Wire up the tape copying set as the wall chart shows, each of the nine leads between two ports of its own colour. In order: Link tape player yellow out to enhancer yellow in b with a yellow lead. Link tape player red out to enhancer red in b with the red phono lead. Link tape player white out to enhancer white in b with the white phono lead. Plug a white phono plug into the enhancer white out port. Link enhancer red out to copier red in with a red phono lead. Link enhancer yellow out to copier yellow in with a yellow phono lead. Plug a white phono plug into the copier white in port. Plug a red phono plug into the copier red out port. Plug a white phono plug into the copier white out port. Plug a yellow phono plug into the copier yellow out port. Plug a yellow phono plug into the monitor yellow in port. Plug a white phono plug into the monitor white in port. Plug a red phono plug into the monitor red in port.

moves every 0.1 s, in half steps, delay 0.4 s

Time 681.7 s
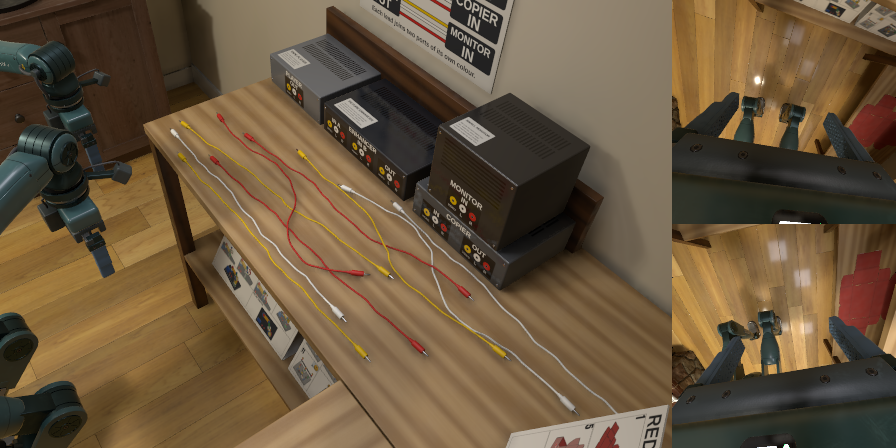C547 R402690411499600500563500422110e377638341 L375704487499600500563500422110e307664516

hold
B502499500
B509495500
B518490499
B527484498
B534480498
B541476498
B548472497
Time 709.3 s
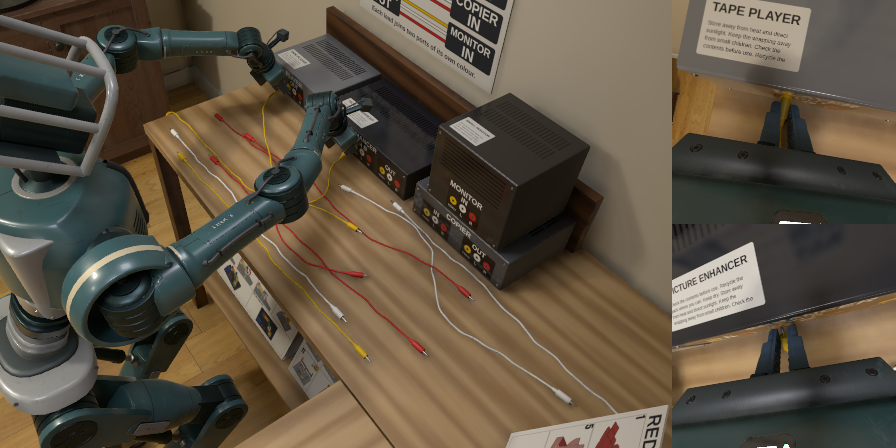C547 R512738537531586541557517420011e479685441 L468738597531586540557517420011e382680550

hold
hold
R500502500 L510500506
R493502496 L500500500501500498500
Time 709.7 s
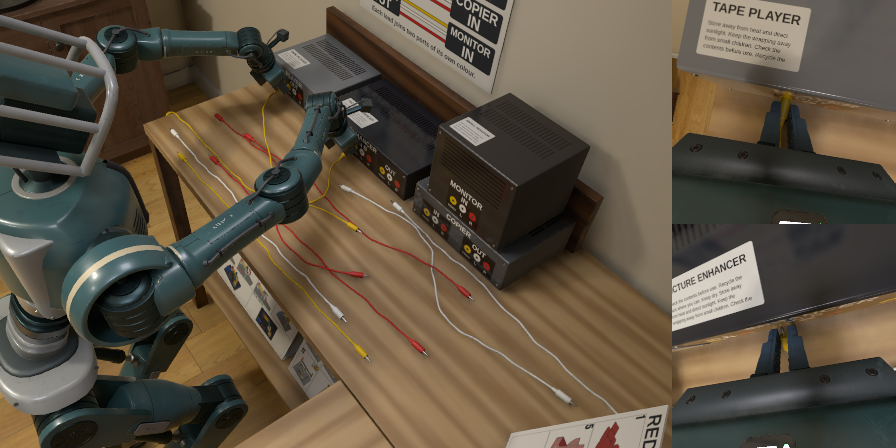C547 R512739537531586541557517420011e479685441 L468738597531586540557517420011e382680550

R486502492 L487500490500500500500
R481502486 L477500484
R477498484 L473500479
R484490483501502498500 L480496483
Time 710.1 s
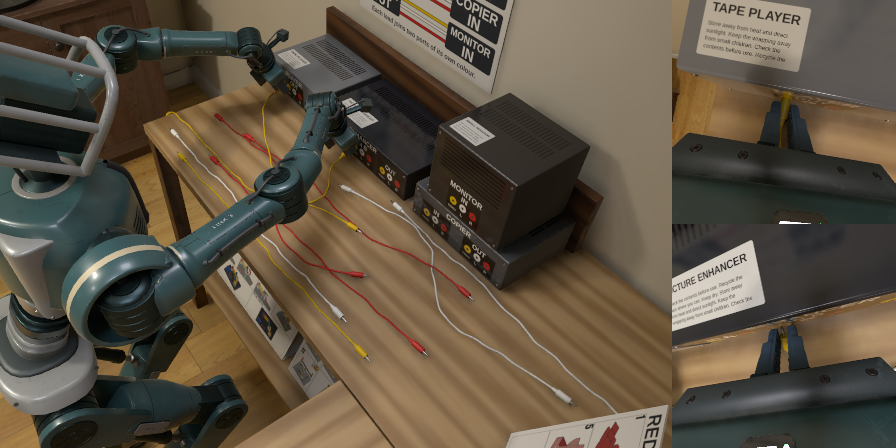C547 R512739537530586541557517420011e479685442 L468738597531586540557517420011e382680550

R494484487502502497500e512474484 L490494489501500498500
R498486492e506478490
Re502494497
L500500500
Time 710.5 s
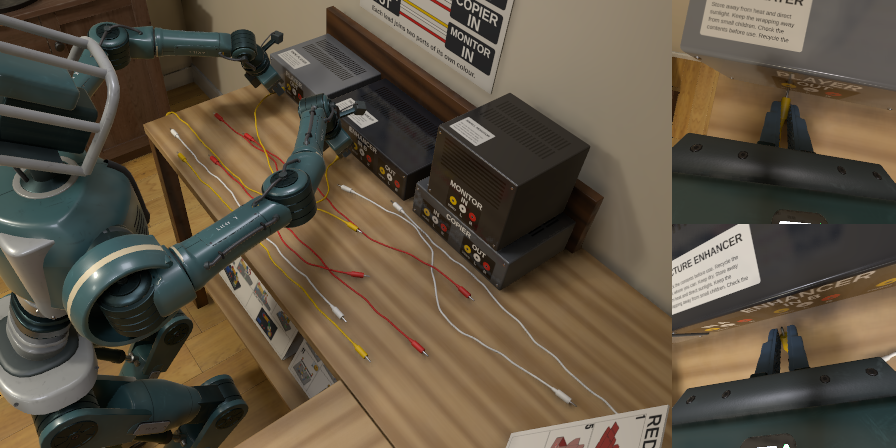C547 R508739534531586541557518420011e483683438 L464737595531586540557517420011e377679552

hold
hold
hold
hold
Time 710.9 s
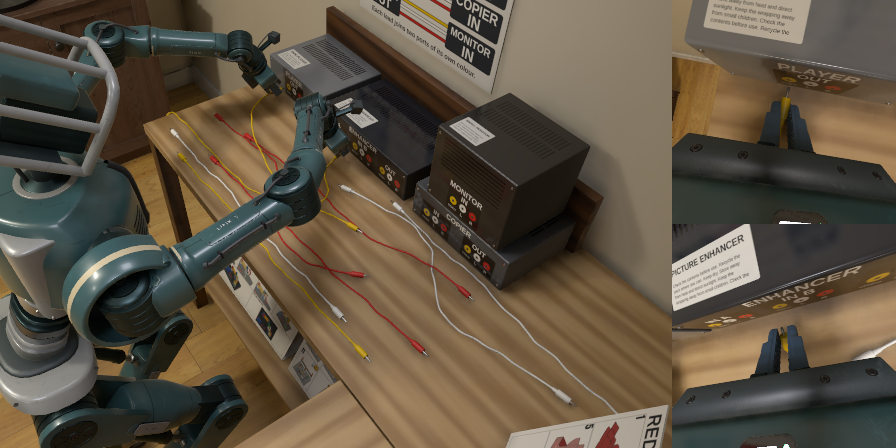C547 R507737533532585541557517420011e485680435 L464737594532586541557517420011e374678552

hold
R500498500
R498498499
hold
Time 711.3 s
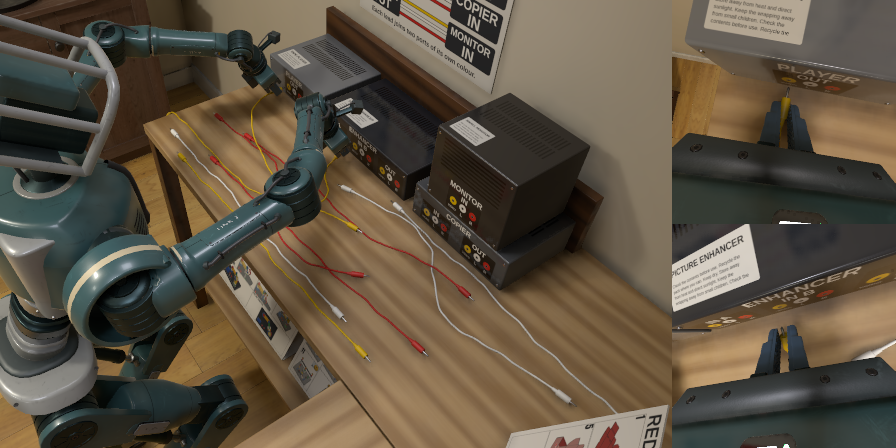C547 R507737533532585541557517420011e485680435 L464737594532586541557517420011e374678552

hold
hold
R497500493495500497500
R493504489490500494500
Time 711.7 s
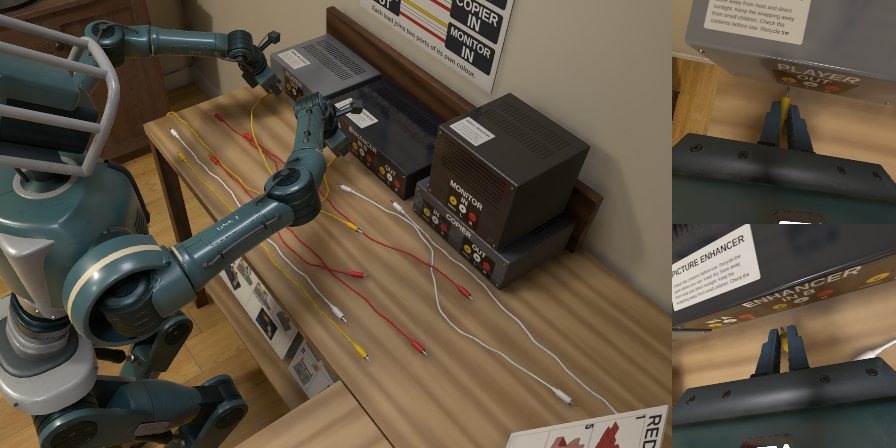C547 R507736533532585541557517420011e485680435 L464737594532586541557517420011e374678552

R488512481486500489500
R486520477484500488500
R488526481485500491500
R490528489488500493500
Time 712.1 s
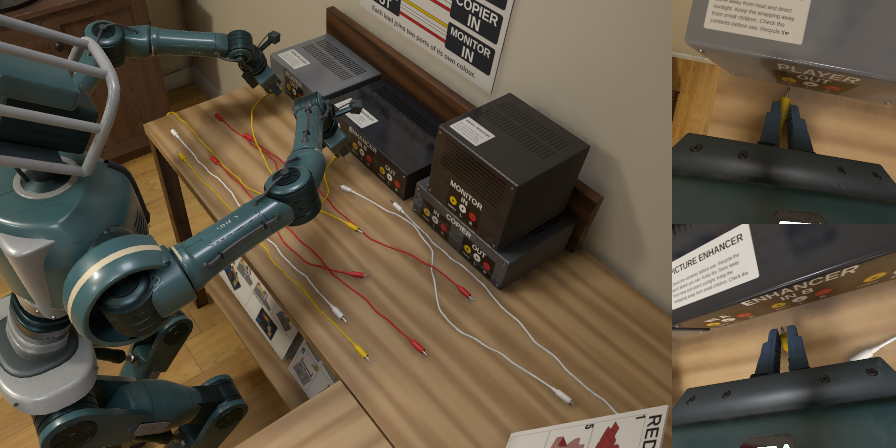C547 R507736532534586539557515419011e485680435 L464737594532586541557517420011e374678552

R494524494
R496518495496500500500
R499510497
hold
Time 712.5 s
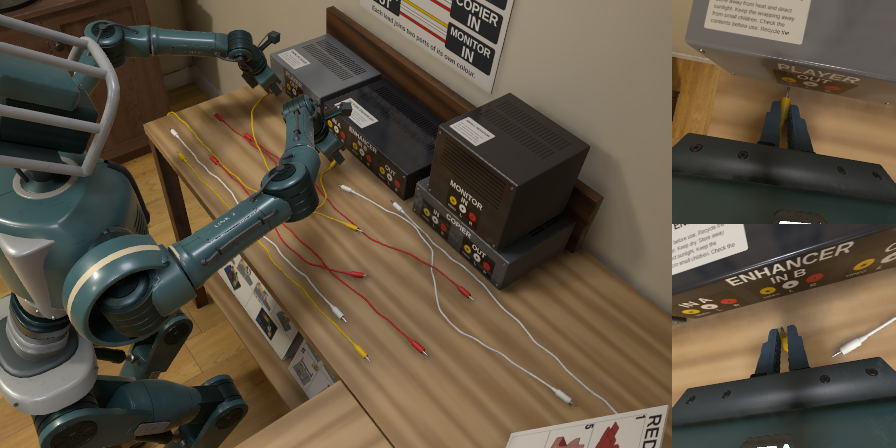C547 R505740528540586532558503419011e483679437 L464737594532586541557517420011e374678552

hold
hold
R498504499500500500512
hold
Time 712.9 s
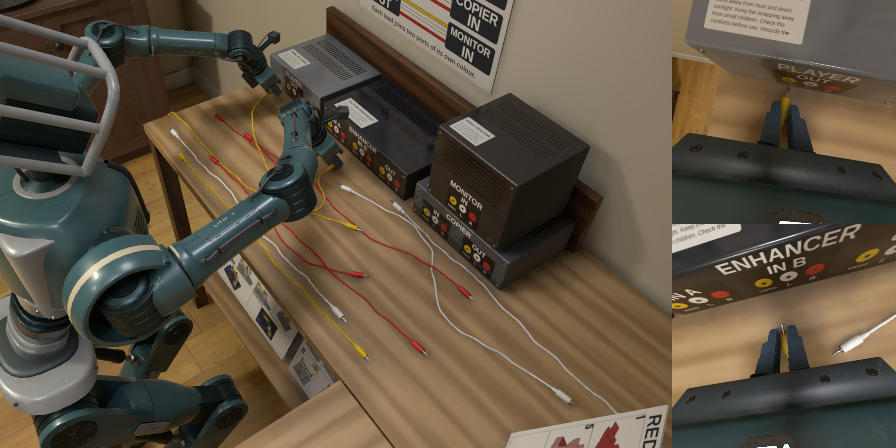C547 R504743528541587529558499418011e482680438 L464737594532586541557517420011e374678552

R500502500
hold
R500494500
R497484498
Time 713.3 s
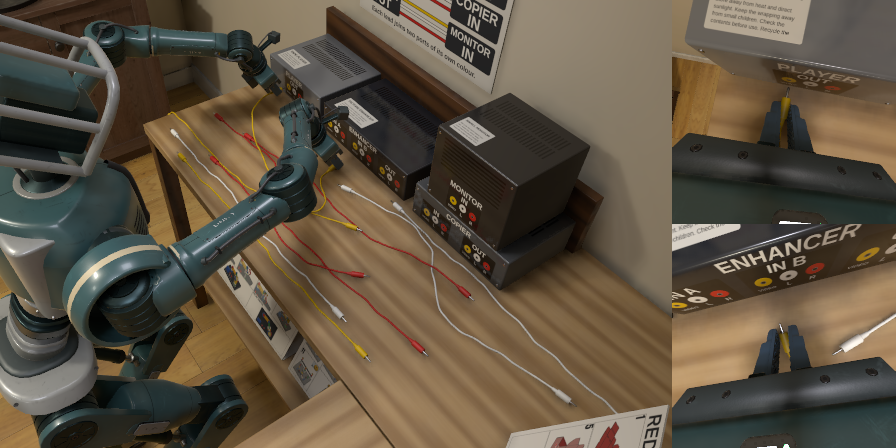C547 R504743528541587528558499418013e482680438 L464737594532586541557517420011e374678552

R494470494
R490460494
R490462494e500468493
R490472496e499476495
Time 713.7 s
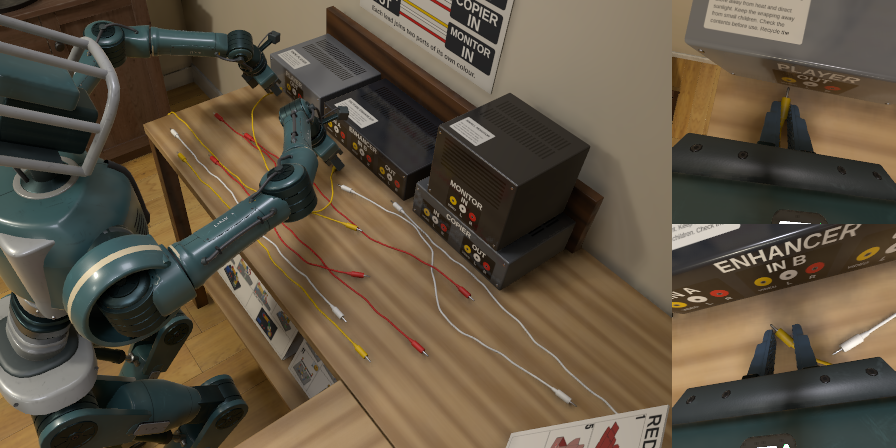C547 R504742527541587528558499418023e482680438 L464737594532586541557517420011e374678552

R495484497
hold
R500498500
hold
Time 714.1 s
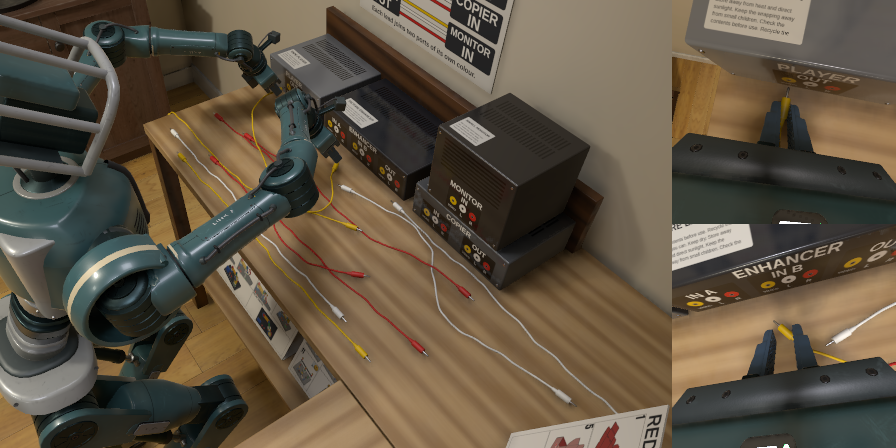C547 R502735526541586529558499418023e483675436 L464737594532586541557517420011e374678552

hold
R500500500500490500500
R502502501500478500500
R505502503500460500500
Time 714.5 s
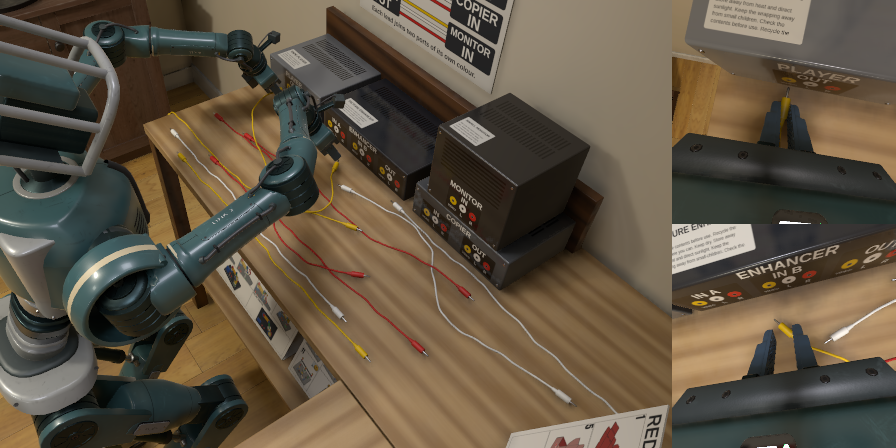C547 R501734526541587528558499418023e483674436 L464737594532586541557517420011e374678552

R505504503502442501500
R504504500502434501500
R504502500502436501500e526520465
R501502503500452500500
